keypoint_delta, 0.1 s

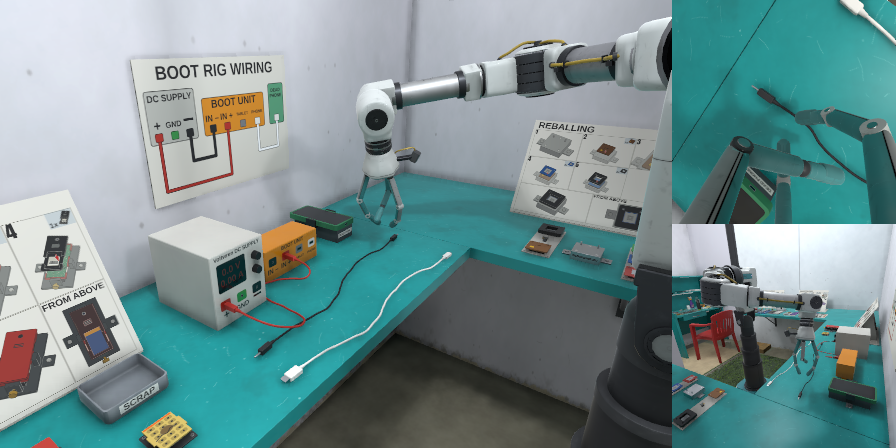R 125 410 1039, 15 95 27, -46 31 -83, 50, tips 0 53 155, 18 10 199, -18 10 199. Base. Camera 487, 0 38 93, 100 1 0

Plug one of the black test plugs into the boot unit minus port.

R505506512508499501499502496i501499500m500500500 B500500500
